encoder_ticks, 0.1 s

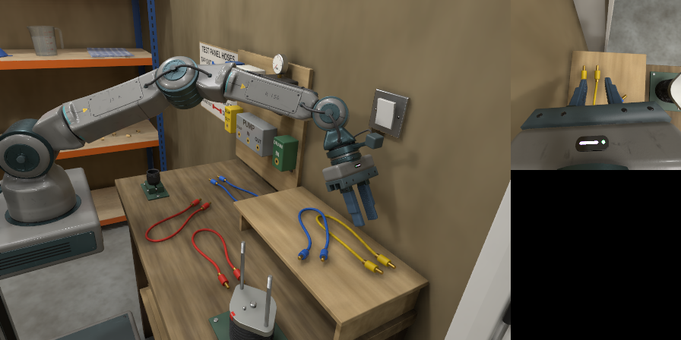R joints 13 64 -54 53 27 52 38, 638 -500 201, 7 -55 -83, -99 -11 -1, 33. Torso joints 515. Camera 127 -888 582, 47 77 -43, 86 -51 5
2198,2771,1434,2650,2357,2645,2478,33,515

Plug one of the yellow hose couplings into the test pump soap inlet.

2208,2798,1438,2644,2368,2621,2508,33,515
